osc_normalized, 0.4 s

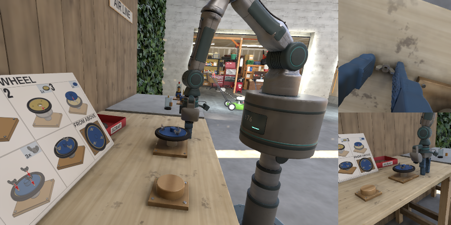R 485 -26 833, 0 0 -100, 41 91 0, 33. Base. Camera 816 672 1122, -31 -92 -24, -95 31 5

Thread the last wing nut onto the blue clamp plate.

[-0.001, 0.002, -0.001, 0.000, 0.000, 0.000, 0.53, 0.000, 0.000, 0.000]
